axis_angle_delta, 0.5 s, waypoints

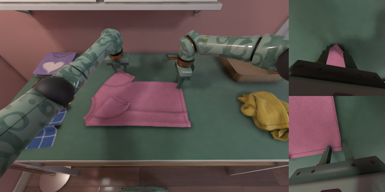R 611 -174 17, 0 0 -100, 100 0 0, 35. L 707 132 21, 26 1 -97, 1 -100 0, 44. Base. Head 0 52. Camera 180 0 456, 62 0 -78, 0 -100 0

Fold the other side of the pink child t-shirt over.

right position: 0.0 0.0 -0.6
left position: 0.2 0.0 -0.5; rotation: 0.24 -0.97 -0.03 0.1
base: 0.0 0.0 0.0
